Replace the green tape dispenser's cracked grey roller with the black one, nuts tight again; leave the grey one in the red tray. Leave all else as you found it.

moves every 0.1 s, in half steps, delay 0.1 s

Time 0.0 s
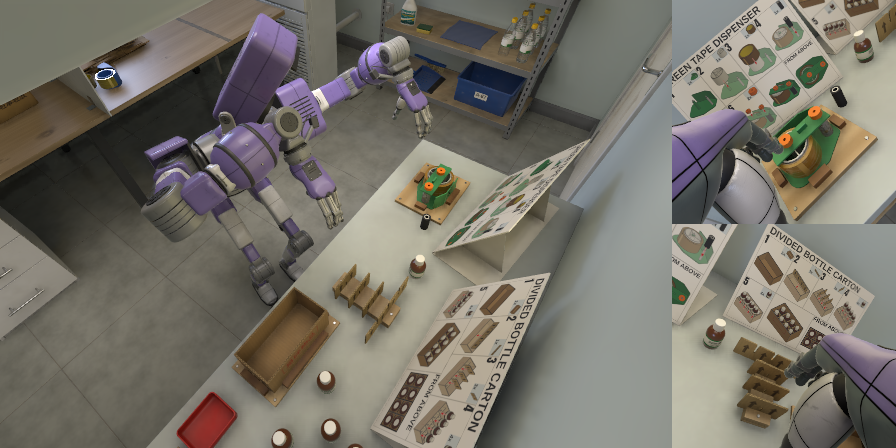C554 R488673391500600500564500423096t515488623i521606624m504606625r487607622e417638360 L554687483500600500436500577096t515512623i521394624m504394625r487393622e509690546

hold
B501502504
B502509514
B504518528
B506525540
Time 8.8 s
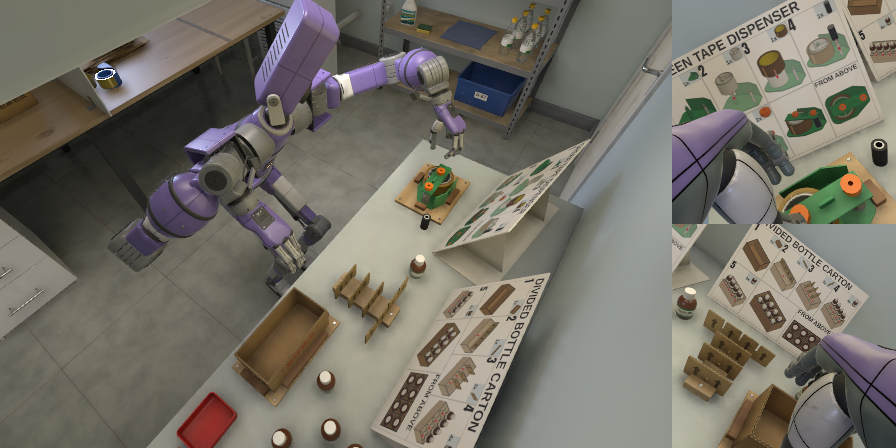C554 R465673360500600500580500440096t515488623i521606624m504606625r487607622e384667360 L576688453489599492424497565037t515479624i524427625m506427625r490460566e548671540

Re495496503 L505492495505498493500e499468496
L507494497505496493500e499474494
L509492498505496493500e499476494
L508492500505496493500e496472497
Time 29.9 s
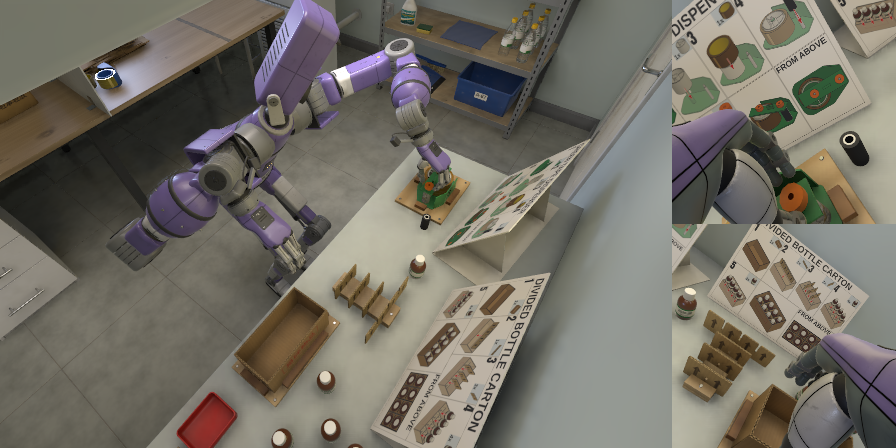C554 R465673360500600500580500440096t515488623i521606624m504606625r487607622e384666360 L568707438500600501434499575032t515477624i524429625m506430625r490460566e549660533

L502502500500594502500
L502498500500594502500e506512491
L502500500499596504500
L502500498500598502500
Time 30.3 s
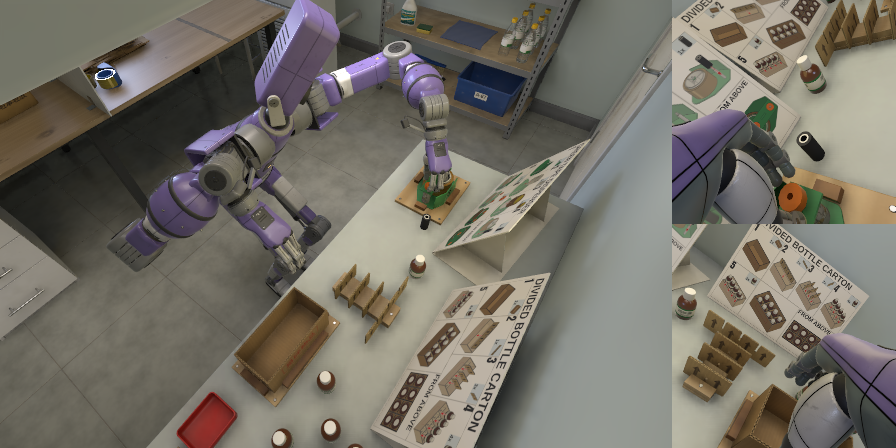C554 R465673360500600500580500440096t515488623i521606624m504606625r487607622e384666360 L568706439500600501496499600032t515477624i524429625m506430625r490460566e550663533

L502502498500606502500e522514429
L502502498500614502500
L500502498500620500500
L498506498500620500500e511502380
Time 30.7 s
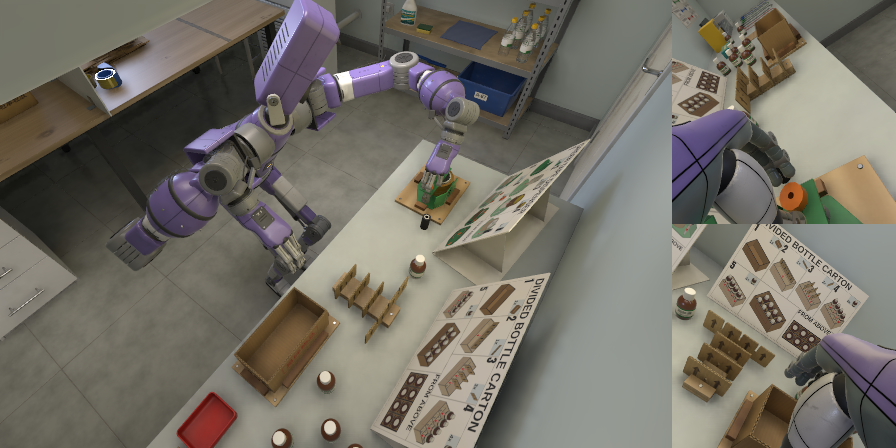C554 R465673360500600500580500440096t515488623i521606624m504606625r487607622e384666360 L568707439500600500567500574032t515477624i524429625m506430625r490460566e554666515

L500510498502622500500
L500516500502620498500
L498514500502590498500
L500508500504544499500
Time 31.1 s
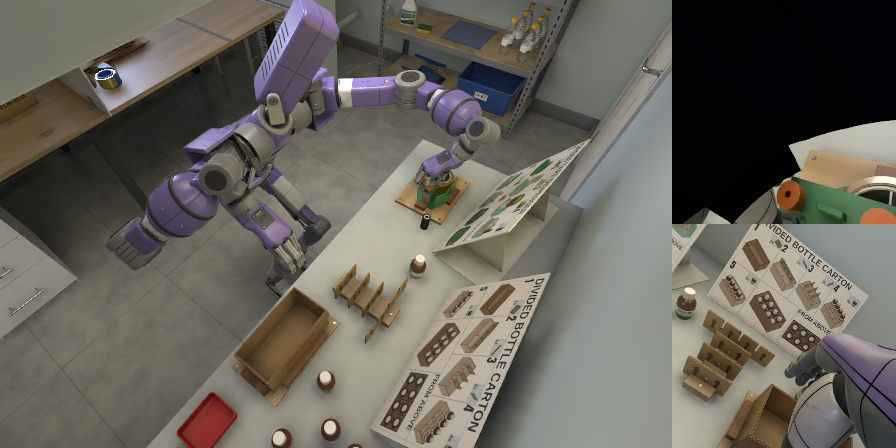C554 R465673360500600500580500439096t515488623i521606624m504606625r487607622e384666360 L568709438500600499600500497032t515477624i524429625m506430625r490460566e554667493

hold
hold
L500498500500498500500i500501500m500501500
L500498500500496500500t500496500i500505500m500505500e499492508
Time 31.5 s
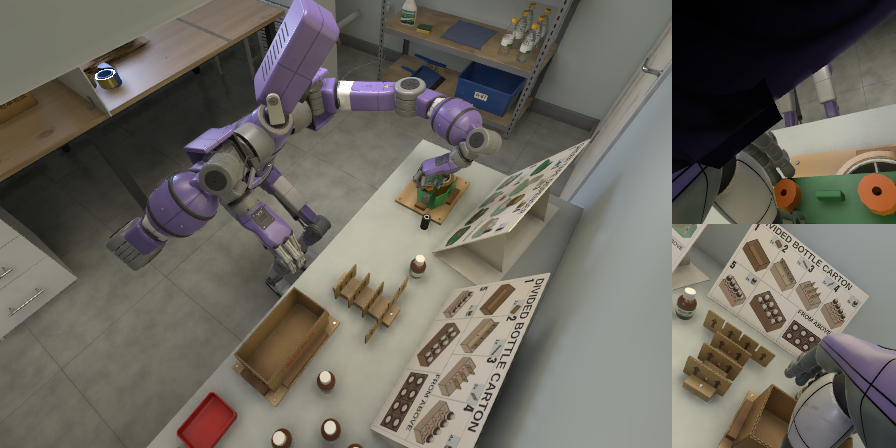C554 R465673360500600500580500440096t515488623i521606624m504606625r487607622e384666360 L568710439500600501599500487032t515477624i524429625m506430625r490460566e554667491

L500500500500492500500
Lt500496500i500505500m500505500
L500500500500494500500t500496500i500505500m500505500
L500500500500484500500m500501500
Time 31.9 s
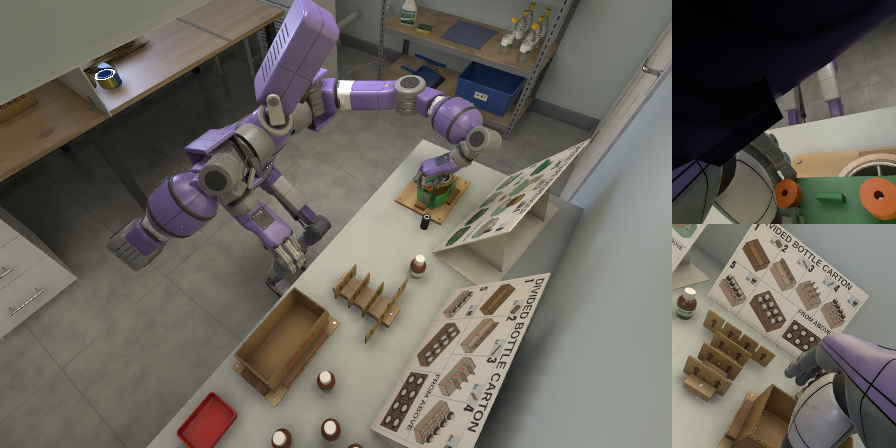C554 R465673360500600500580500440096t515488623i521606624m504606625r487607622e384666360 L568709438500600501600500491023t515473624i524435626m506434626r490460566e554666492

L500500502500466500500t500501500i500501500m500502499
L502502502500430498500t501490497i499505498m500506497r500500499
L500502500498398498500t502481494i498509497m499510496r500500497e506498607
L500500502498382500500t503478493i498510497m499511496
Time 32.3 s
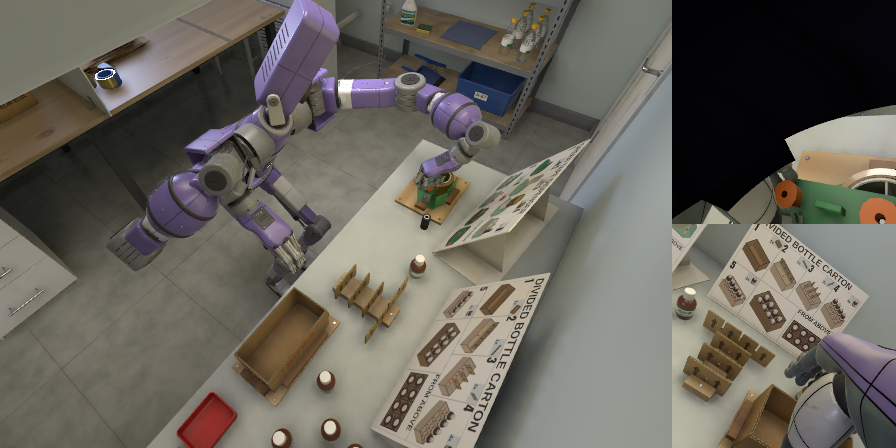C554 R465673360500600500580500440096t515488623i521606624m504606625r487607622e384666360 L568710438501600501596499527020t515472624i524437625m507436625r490460565e555667505

L500498502498378502500t503477492i498511496m499512495r500500497
L500500500498378502500t504475491i498512496m500513495r500500497e483492613
L500500500498382500500
L500498502498392500500r500500497
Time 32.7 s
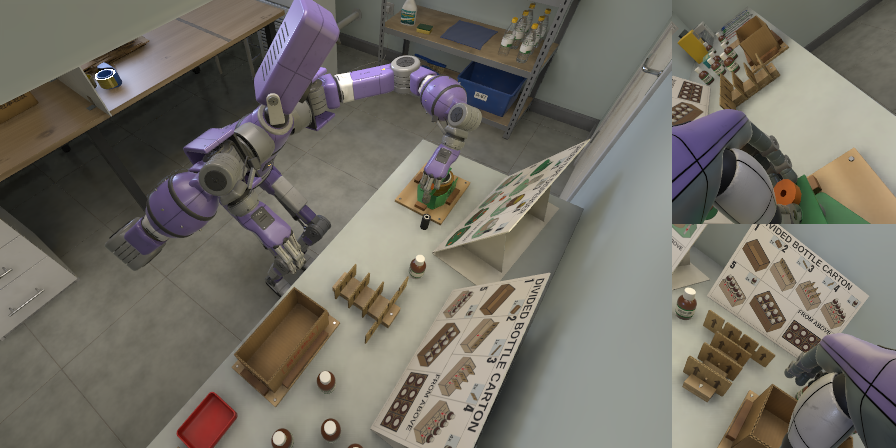C554 R465673360500600500580500440096t515488623i521606624m504606625r487607622e384666360 L568710438500600502542499591018t515470624i523438625m506436625r490460561e552665528

L500500502498400500500m499513494
L500500500498406500500i498513495r500499497e484474532
L500500500498406500500e491482513
L500500500500408500500e503504494
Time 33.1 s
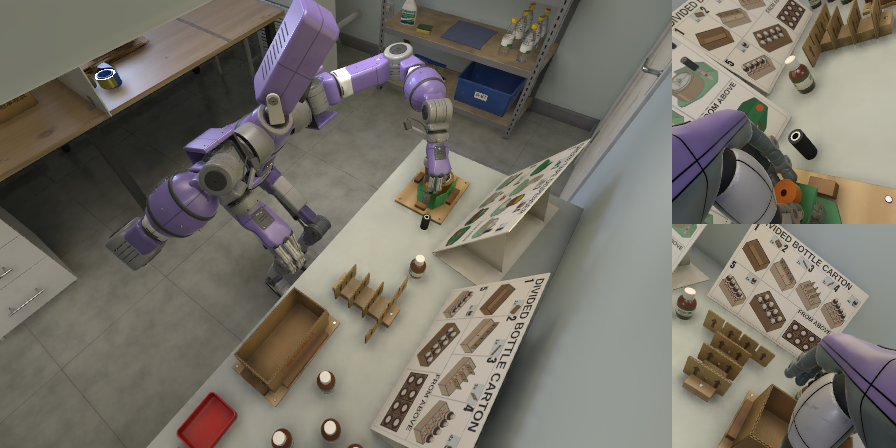C554 R465673360500600500580500440096t515488623i521606624m504606625r487607622e384666360 L568710438499600501472499596018t516470624i523438625m505437625r490459558e549661535

L500500500500398500500t502476491r500499499e514516468
L502500498500388500500
L502500498498380500500
L502500498500380498500r500499499e516470397
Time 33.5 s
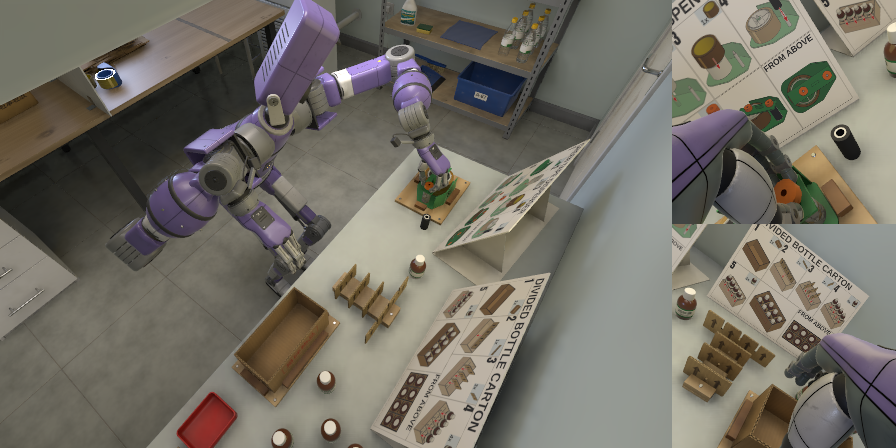C554 R465673360500600500580500440096t515488623i521606624m504606625r487607622e384666360 L568710438499600500414499550018t516470624i523438625m505437625r490458557e552662525

L502500498500380498500
L500500500502378500500e501468386
L500502500502378500500e487450388
L500500500502380500500e473436395
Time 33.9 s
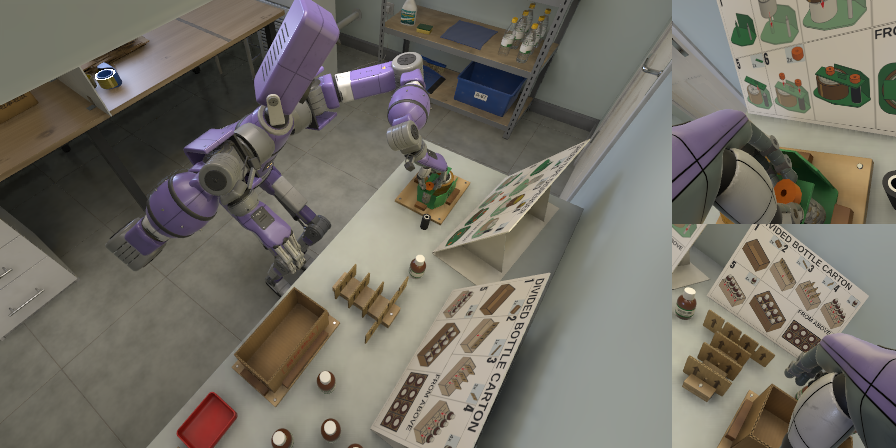C554 R465673360500600500580500440096t515488623i521606624m504606625r487607622e384666360 L568710438499600499406499467018t515470624i523438625m505437625r490457556e553654502

L500500502502378500500e468446402
L500502502500380500500t502481494i499509497m500509497e471470415
L500500500500380500500e475486428
L500500500500382500500t502477492i498511497m501511496e475490436
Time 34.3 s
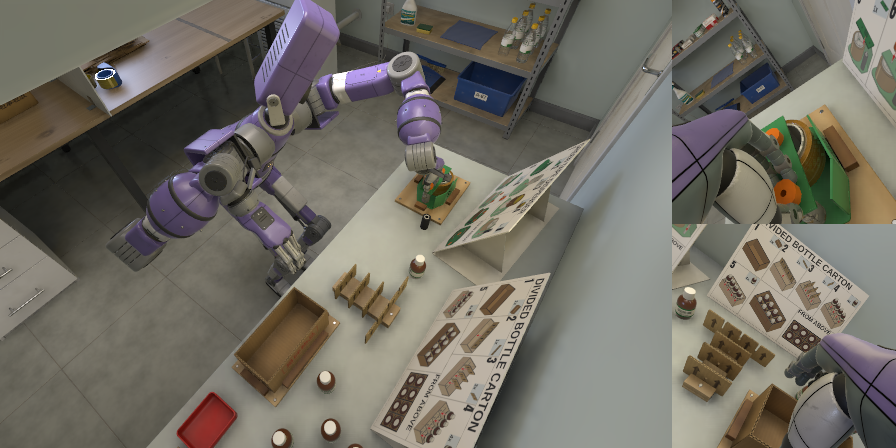C554 R465673360500600500580500440096t515488623i521606624m504606625r487607622e384666360 L568710438500600499465500406018t515470624i524438625m505437625r490457556e547647484

L500500500500418500500t502475491i498512496m500513495e482492458
L500500498500466500500
L500500500
hold
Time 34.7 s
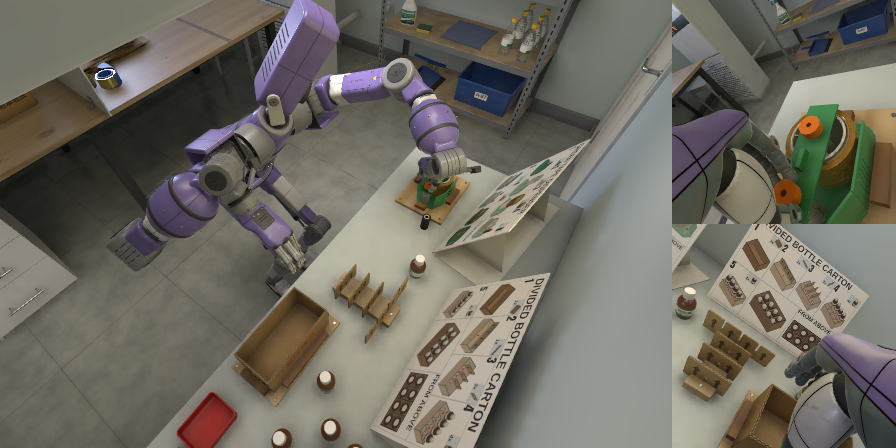C554 R465673360500600500580500440096t515488623i521606624m504606625r487607622e384666360 L568710438500600500512500401018t514470624i524438625m506436625r490457556e544646479

Lt502482494i498509497m500510496
L500500500500504500500t501492498i499504499m500504499
L500500500500510500500t500501500i500499500m500499500
L500492500500520500500m500499500
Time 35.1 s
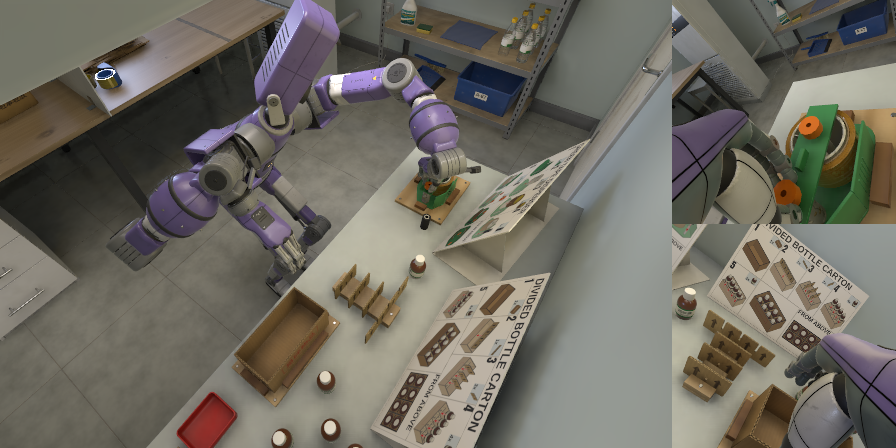C554 R465673360500600500580500440096t515488623i521606624m504606625r487607622e384666360 L568709438500600500509500400020t514471624i524437625m506436626r490457556e544646479

L500484500500532500500t500501500i500498500m500498500
L500484500498562500500t500501500i500498500m500498500
L500488500498596500500t500504500i500495500m500495500e496460544
L500496500500616500500i500495500r500502505e504472562
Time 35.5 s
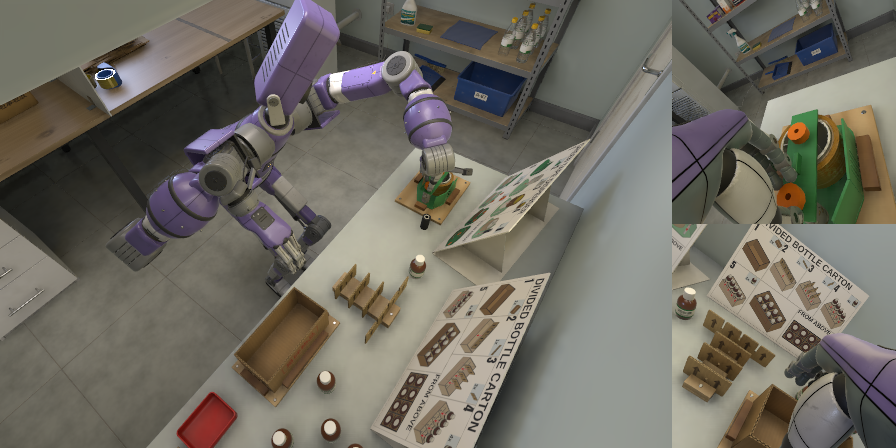C554 R465673360500600500580500440096t515488623i521606624m504606625r487607622e384666360 L568707438500600499465499406025t514473624i524434625m506432626r490457556e544640485

L498498500502620500500r500501505e519498581
L498500500500618500500i500498500r500501505e531526595
L500500500498620500500r500501505e534550608
L500502500498620500500m501500499r500501505e532572618
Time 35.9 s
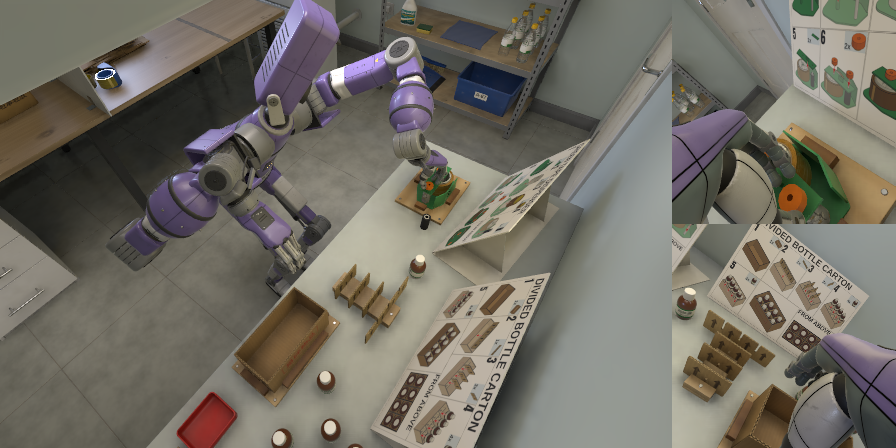C554 R465673360500600500580500440096t515488623i521606624m504606625r487607622e384666360 L568707438500600500406500467031t514476624i524430625m506429626r490459562e549644504

L500500502500618500500
L500500502500618500500
L500500502500618502500
L502502502498614502500
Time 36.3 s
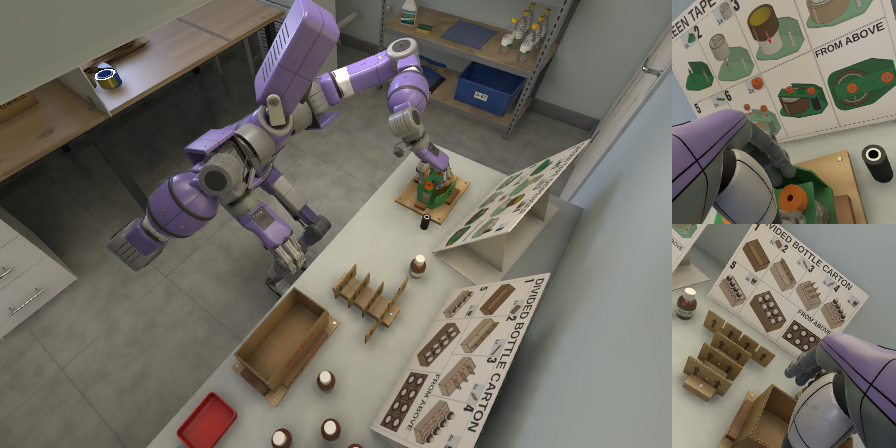C554 R465673360500600500580500440096t515488623i521606624m504606625r487607622e384667360 L567707438500600501413499550032t514476624i524430625m507429625r490460566e550656526

L504502503498604502500
L502502500500598502500
L502500500500596502500e497516518
L502500500497592504500
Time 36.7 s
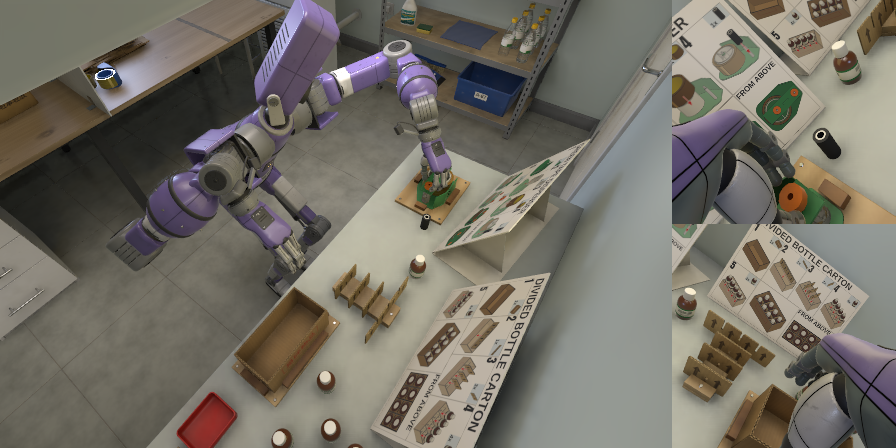C554 R465673360500600500580500440096t515488623i521606624m504606625r487607622e384667360 L568707439501600501469499595032t514476624i524430625m507429625r490460566e549662535

L504500501499592504500e510512478
L502502498500598502500
L502500498500604500500
L500502500500612500500e522508417
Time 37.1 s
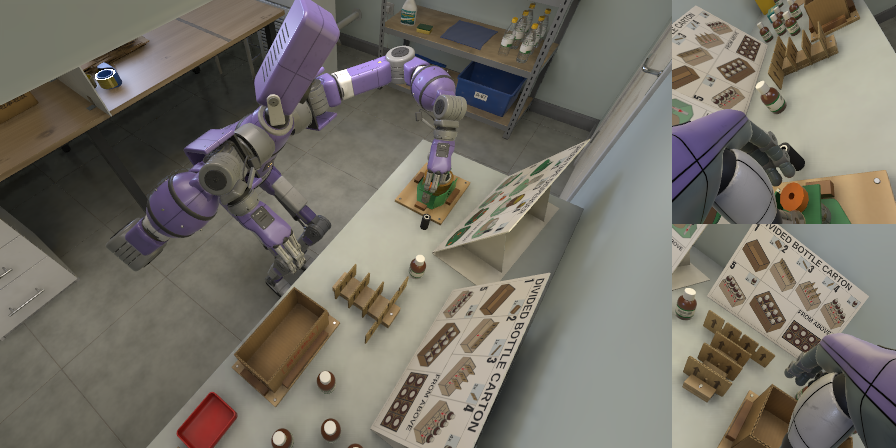C554 R465673360500600500580500440096t515488623i521606624m504606625r487607622e384666360 L568707439500600501537499593032t514476624i524430625m507429625r490460566e552665527

L500502498500618500500
L500504498500622500500
L500510498502622500500e504504372
L500514500502622500500e493498377
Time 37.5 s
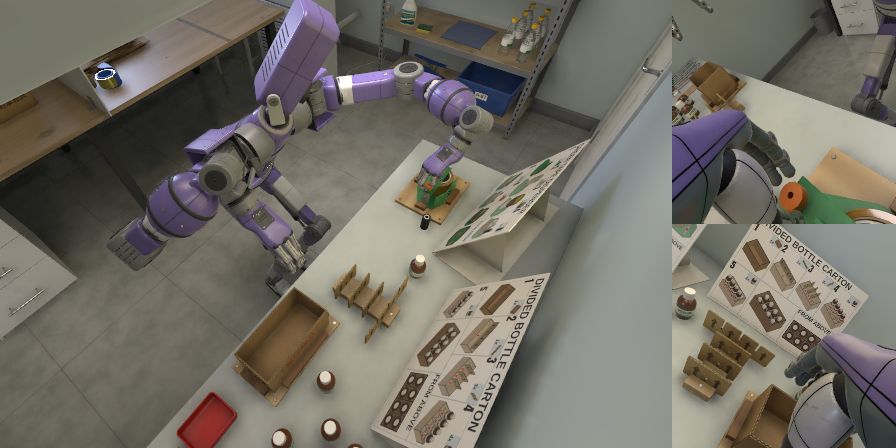C554 R465673360500600500580500440096t515488623i521606624m504606625r487607622e384666360 L568707439500600499595500532032t514476624i524430625m507429625r490460566e555666504

L500514500502600500500
L500508500502554498500
hold
L500500502502502498500
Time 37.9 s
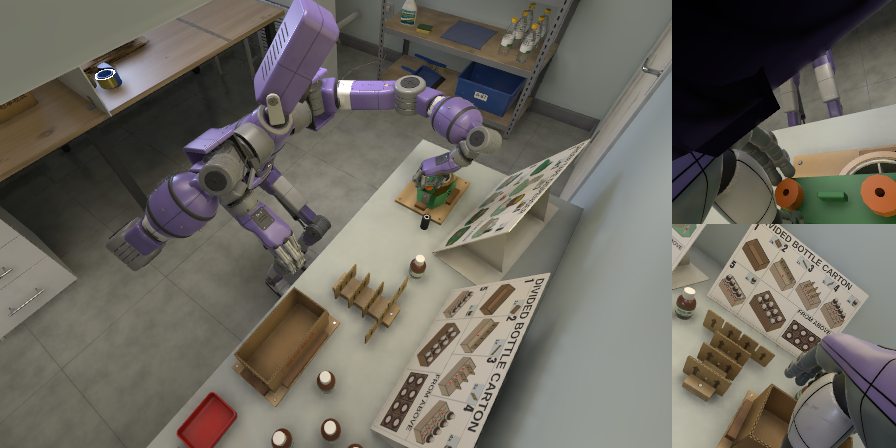C554 R465673360500600500580500440096t515488623i521606624m504606625r487607622e384666360 L568709438500600499599500488032t514476624i524430625m507429625r490460566e554666492

L500500500
hold
hold
L500500500500496498500t501496500i500505500m500504500
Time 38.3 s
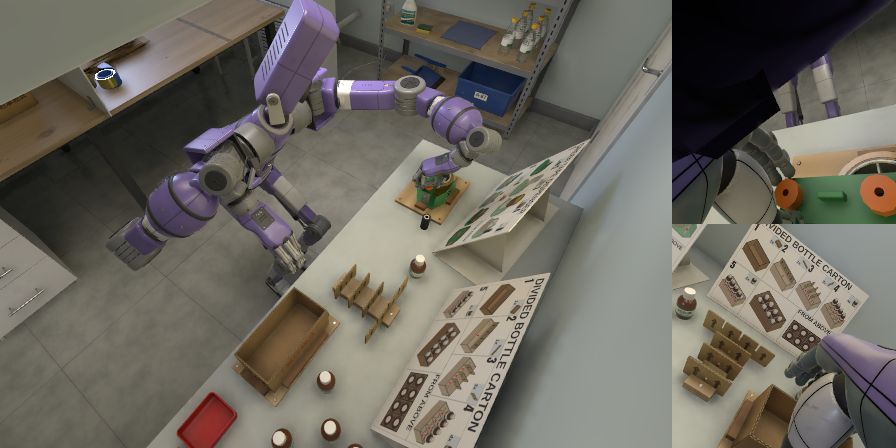C554 R465673360500600500580500440096t515488623i521606624m504606625r487607622e384666360 L568709438500600500599500487032t514476624i524430625m507429625r490460566e554666491

L500500500500492498500
L502500500i500505500m500504500
L502500500500494500500t500497500i500505500m500504500
L500500500500484500500i500501500m500501500
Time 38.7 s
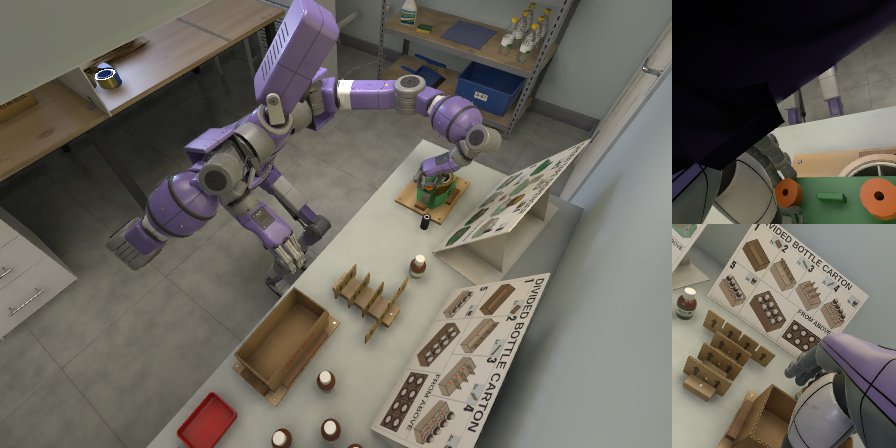C554 R465673360500600500580500440096t515488623i521606624m504606625r487607622e384666360 L568709438501600500600499492023t515472624i524435626m507434625r490460566e554666493

L500500502500466500500t500500501m500499501
L500502502500430500500t501492498i499505498m499504498r500500499e510504567
L500502500500398500500t502481494i498511497m499509496r500500497
L500500502500384502500t503474490i498514496m499513495e500496616
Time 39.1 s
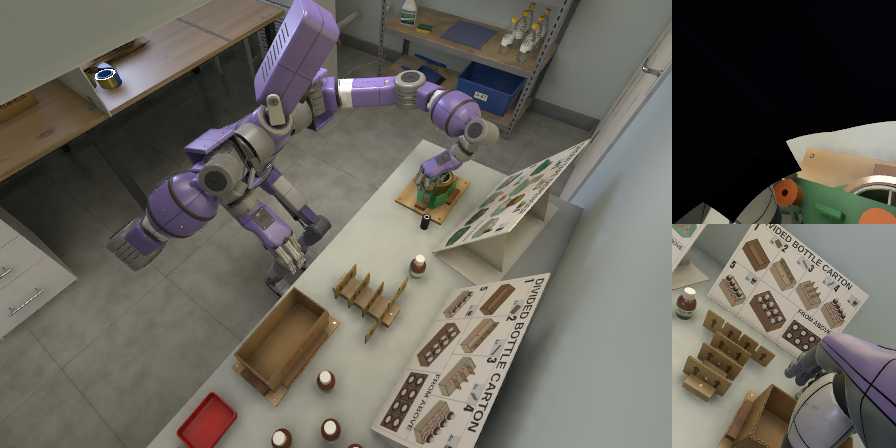C554 R465673360500600500580500440096t515488623i521606624m504606625r487607622e384667360 L568710439501600502593498537019t514471624i524437625m506436624r490460565e555667505

L500498500498380502500r500500497
L500498500498380500500t504475491i498515495m500512496r500500497
Re502500500 L500498500498382500500e477486599
L500498500498392500500m500512495r500500497
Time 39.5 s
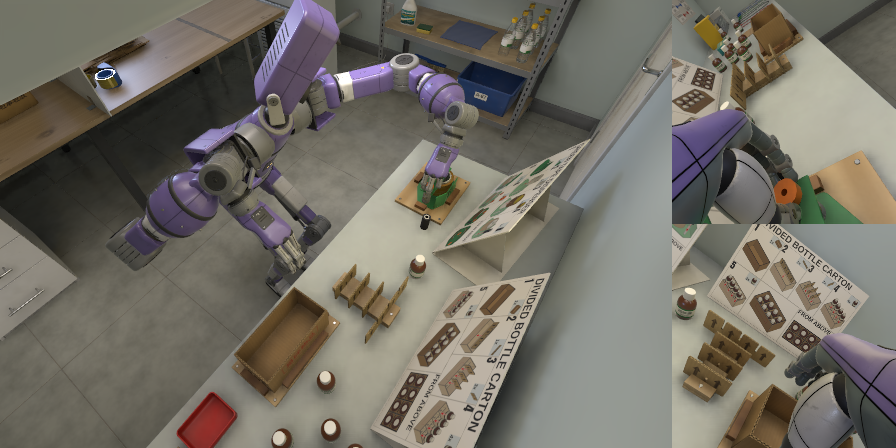C554 R465673360500600500580500440096t515488623i521606624m504606625r487607622e384666360 L568709439500600502532498595018t514470624i525437625m506436625r490459561e552665528

L498498500498402500500
L498500500498406500500r500499497
L498500500498406500500
L500500500498406500500e501498494
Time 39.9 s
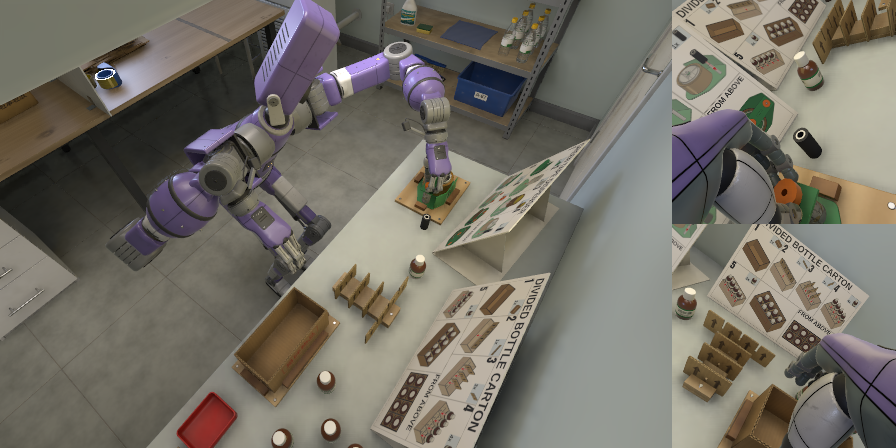C554 R465673360500600500580500440096t515488623i521606624m504606625r487607622e384666360 L568709439499600501463499593018t514470624i525438625m506436625r490459557e549662535

L500500500500402498500r500499499e513516472
L500500500500390498500
L502500498500384498500
L502500498502382498500e517472399
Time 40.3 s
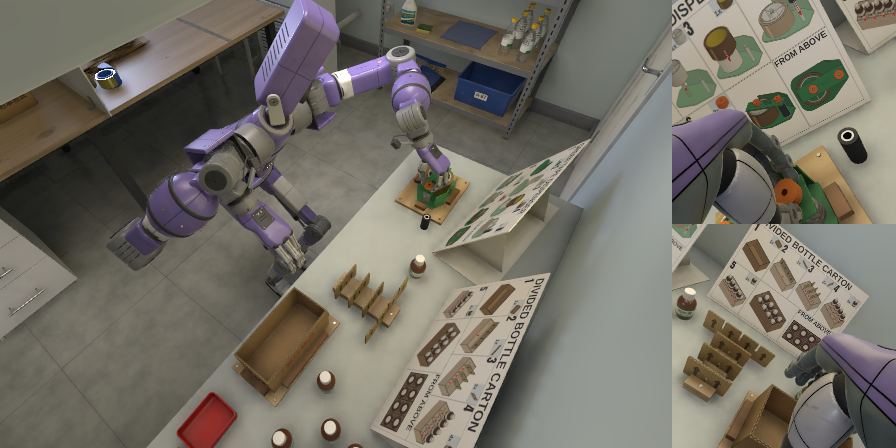C554 R465673360500600500580500440096t515488623i521606624m504606625r487607622e384666360 L568709438499600499409499543018t514470624i525438625m506436625r490458557e552662526

L502500498502380498500e510462386
L502500498502376498500e502462384
L500500500502380500500e489454388
L500500500504380501500e478448392
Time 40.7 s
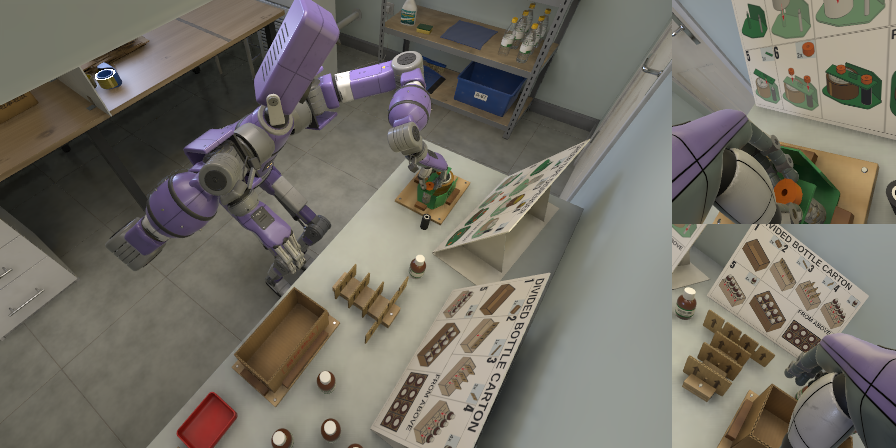C554 R465673360500600500580500440096t515488623i521606624m504606625r487607622e384666360 L568709438499600498409498458017t514470624i525438625m506436624r490458557e553654503

L500500500504380499500e470450401
L500500502502380498500e470466411
L502500502502380500500e473482426
L502500502502382500500e474488434
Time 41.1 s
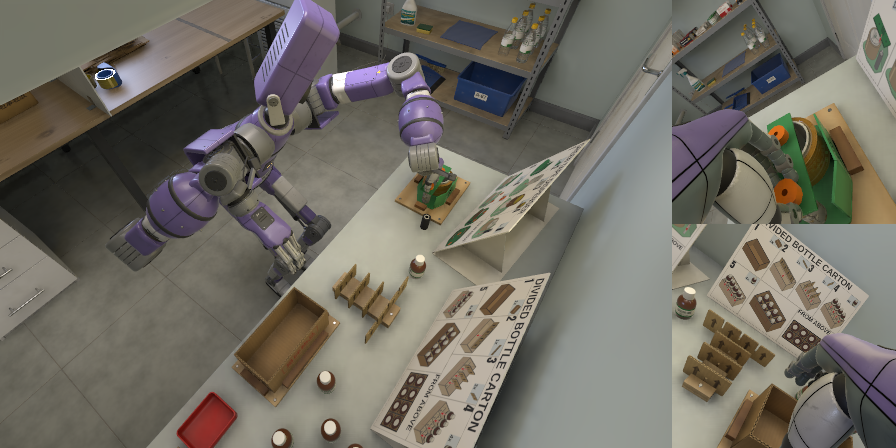C554 R465673360500600500580500440096t515488623i521606624m504606625r487607622e384666360 L568709438500600499473499404018t514470624i525438625m506437624r490458557e547647485

L500500500500414500500e480490454
L500500500500460498500
L500500500500490500500
hold
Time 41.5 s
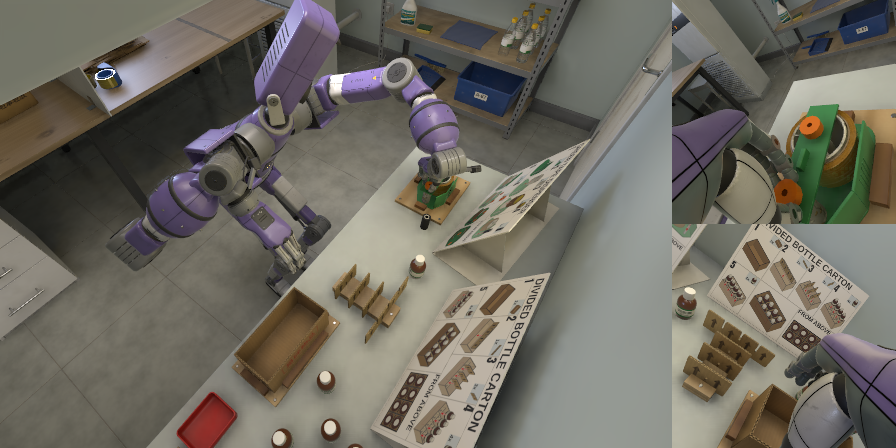C554 R465673360500600500580500440096t515488623i521606624m504606625r487607622e384666360 L568709438501600500512500401017t514470624i525438625m506437624r490458557e544646479

hold
L500500500500506500500t504477491i497513495m500510496r500499499
L500498500500512500500t502489497i498506498m500505498
L500492500500522500500t500501500i501500500m500499500r500501500
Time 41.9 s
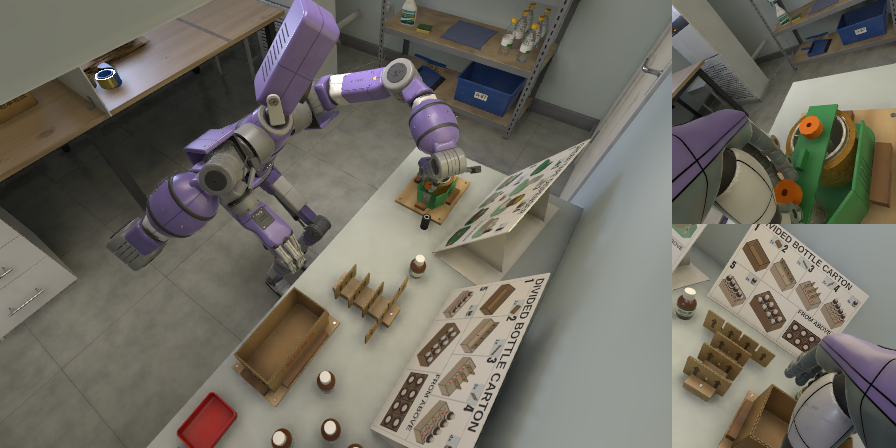C554 R465673360500600500580500440096t515488623i521606624m504606625r487607622e384666360 L568709438501600500508500400018t515470624i524437625m506436625r490457556e544645479

L500486500500538500500i500499500r500501501
L500486500500570500500t499501500i500499500m500498500e494468529
L500490502500600500500t499501500i500498500m500498500e497462548
L500496502500616500500t499503500i500497500m500496500e509478569
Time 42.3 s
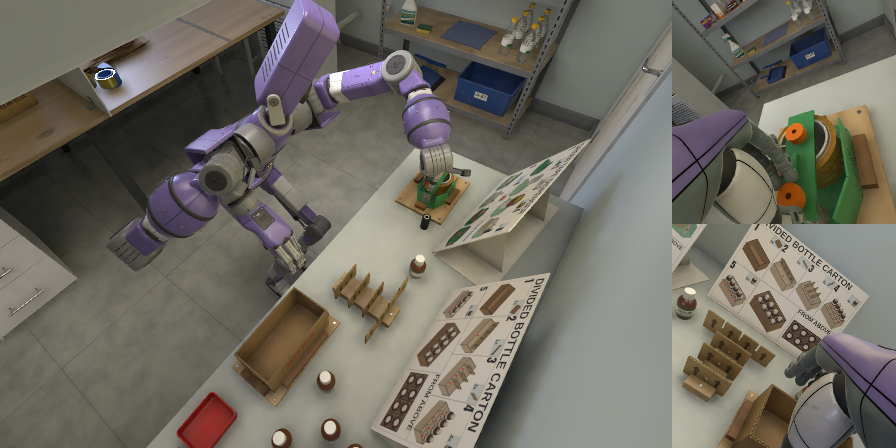C554 R465673360500600500580500440096t515488623i521606624m504606625r487607622e384666360 L568707438500600500462500408023t515473624i525435625m506434625r490458557e544640485

L500498500500620500500t500505500i500494500m500496500r500501504e524506586
L498500500500620502500t500504500i499495500r500501505e533532602
L498500500498620502500m500498500r500501506e534554612
L500502500498620500500r500501505e529570617
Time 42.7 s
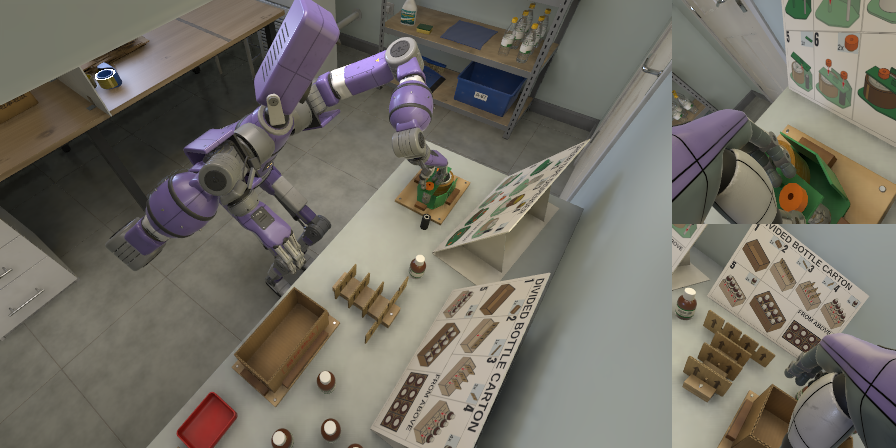C554 R465673360500600500580500440096t515488623i521606624m504606625r487607622e384666360 L568707438499600500405499470032t514477624i524430625m506430625r490459562e549645505

L502500502498620500500r500501504
L502500502500616500500
L500502502500618500500
L500502502500610502500
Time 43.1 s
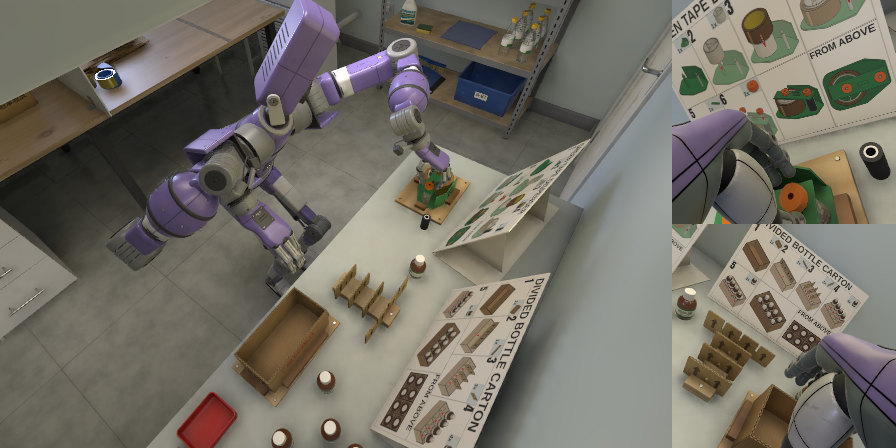C554 R465673360500600500580500440096t515488623i521606624m504606625r487607622e384666360 L568707438500600501415499553033t514477624i524430625m506429625r490460566e550656527

L502500502498606502500
L502500500498598502500
L502502500498594502500e498514510
L502502498500592502500
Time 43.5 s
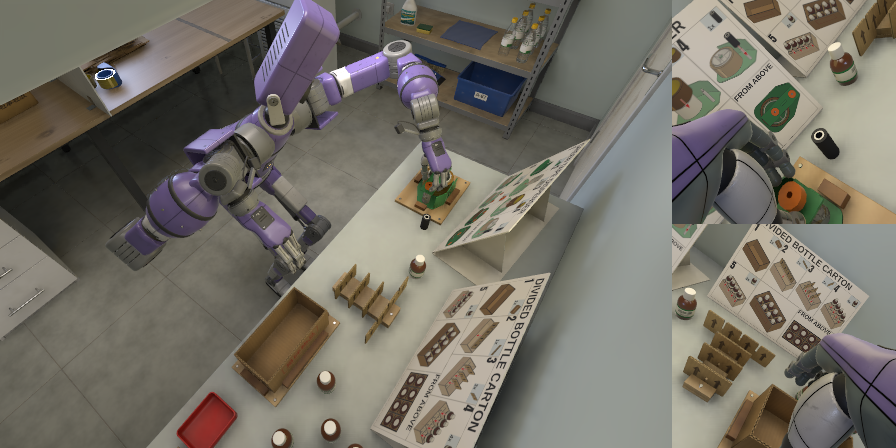C554 R465673360500600500580500440096t515488623i521606624m504606625r487607622e384667360 L568707439500600501473499596033t514477624i524430625m506429625r490460566e549662535

L502500498500594502500
L502500500500598502500e520514451
L502500500500604502500
L502500498500614502500
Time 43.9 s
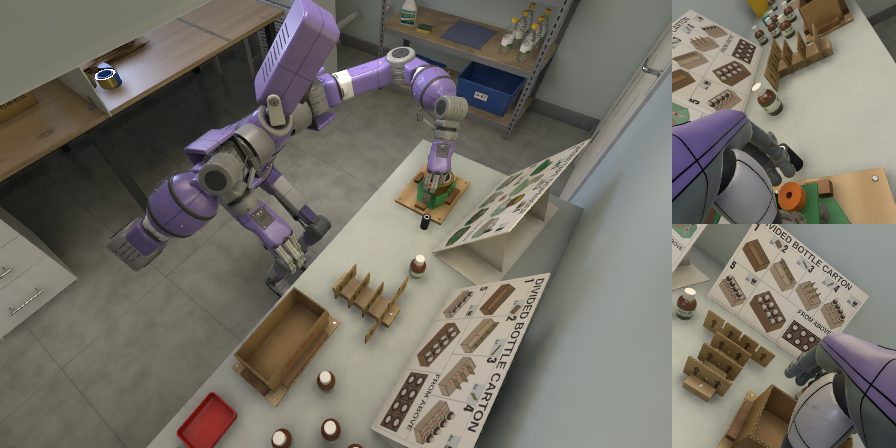C554 R465673360500600500580500440096t515488623i521606624m504606625r487607622e384666360 L568706439500600501541499591033t514477624i524430625m506429625r490460566e552665526

L500506498502620500500e519506388
L500506498500622500500
L500508500500620500500
L498514500502622500500e493502375
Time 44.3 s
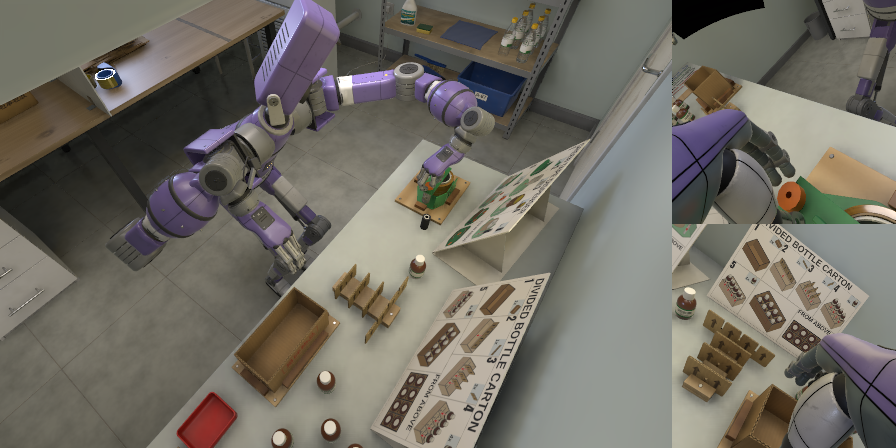C554 R465673360500600500580500440096t515488623i521606624m504606625r487607622e384666360 L568708439500600499596500528033t514477624i524429625m506429625r490460566e555667503

L500512498504590499500e486496412
L500504498504544499500e491494453
L500500502502512498500
hold
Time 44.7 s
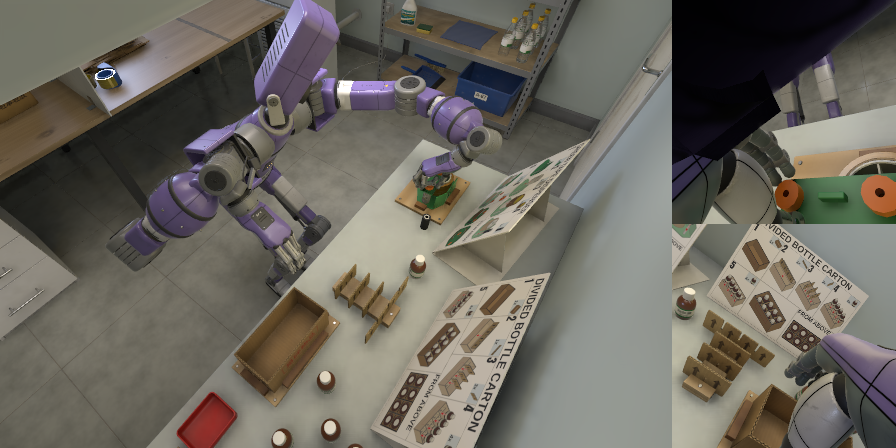C554 R465673360500600500580500440096t515488623i521606624m504606625r487607622e384666360 L568709438499600500599501487033t514477624i524429625m506429625r490460566e554666491

hold
L502500498500496498500t501495500i500505500m500504500
L502500500500492498500
L502500500500492498500i500505500m500504500
